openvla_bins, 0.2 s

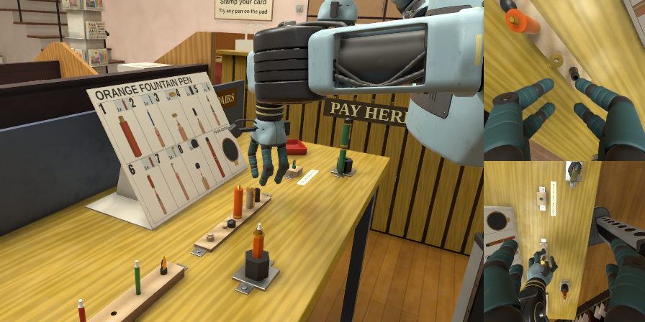R 210 -234 875, -4 94 34, 91 18 -38, 112, tips 19 -66 131, 19 66 131, -19 66 131, -19 -66 131. L 56 32 856, -2 93 37, -36 -35 86, 25, tips 19 21 131, 19 -21 131, -19 -20 131, -19 21 131. Base. Camera 397, 4 -94 -34

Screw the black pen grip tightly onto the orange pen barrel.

128 128 128 128 128 128 255 128 128 128 128 128 128 128 128 128 128 128 128 128 135 138 130 123 126 58 128 128 128 128 128 128 128 128 128 128 128 128 128 128 128
